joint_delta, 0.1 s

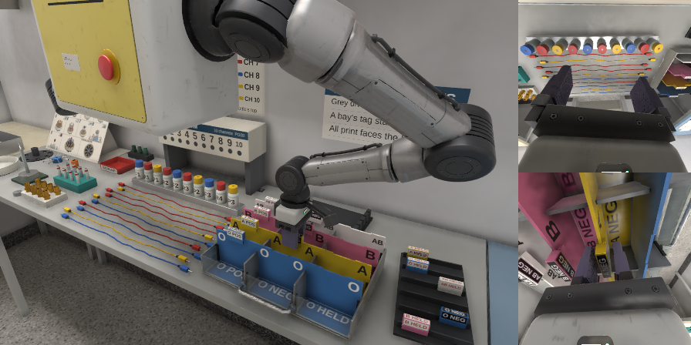R joints 51 42 -112 121 36 -70 1, 251 -164 109, 0 0 -100, -100 -9 0, 27. L joints 10 56 -14 122 61 -102 32, 393 369 310, 6 -6 -100, -6 -100 5, 94. Torso joints 606. Base. Camera -354 -528 609, 72 56 -41, 61 -79 -1

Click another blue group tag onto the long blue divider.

R502502501506502496501500 B500500500
